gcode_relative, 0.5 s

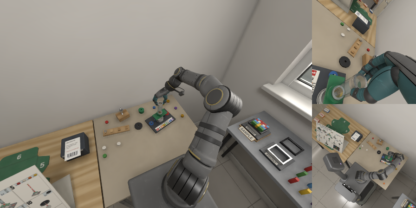R 487 -111 172, -2 3 -100, 26 96 3, 24, tips 13 20 104, 18 57 106, 4 56 105. Base. Camera 11 126 750, 62 -27 -74, -40 -92 0

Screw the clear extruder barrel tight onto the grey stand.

G91 G1 X-0.8 Y0.6 Z-0.8 A-0.1 B0.4 C-53.8 S9.4
